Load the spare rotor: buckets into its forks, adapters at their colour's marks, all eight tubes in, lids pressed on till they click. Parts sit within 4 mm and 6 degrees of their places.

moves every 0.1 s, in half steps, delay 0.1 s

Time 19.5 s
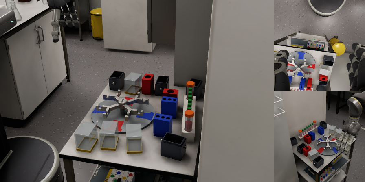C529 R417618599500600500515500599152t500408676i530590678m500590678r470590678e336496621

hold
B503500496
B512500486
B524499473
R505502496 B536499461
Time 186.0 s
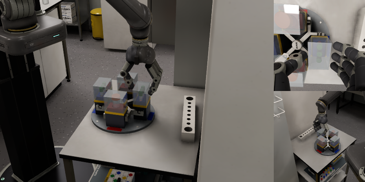C529 R500657546501600500597499475068t500454675i530545678m500545678r470545678e424524548

R474408511m500504500e445446524
R463402517e436442533
R457410518e436444540
R464434516e451458533
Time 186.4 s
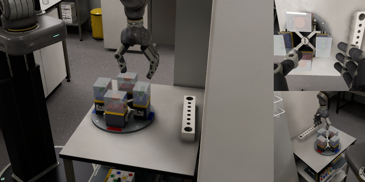C529 R494639548502600500597498475086t500444675i530554678m500554678r470553678e413513554

R472460511
R484484505
hold
hold
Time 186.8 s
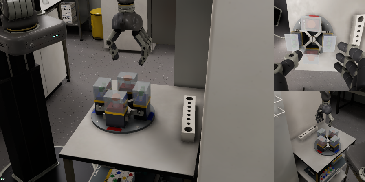C529 R488628551502600500597498475086t500444675i530554678m500554678r470553678e404506560

R500500500500500500500
R500500500
hold
hold
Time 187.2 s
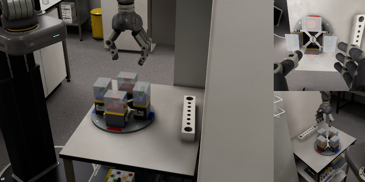C529 R488628551502600500597499475086t500444675i530554678m500554678r470553678e404506560

hold
hold
hold
hold
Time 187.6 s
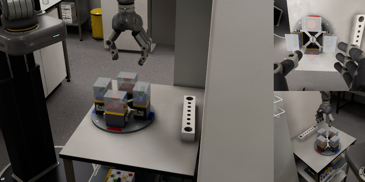C529 R488629551501600500597499475086t500444675i530554678m500554678r470553678e405506560

hold
hold
hold
hold
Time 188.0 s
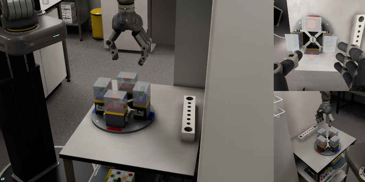C529 R488629551501600500597499475086t500444675i530554678m500554678r470553678e405506560

done
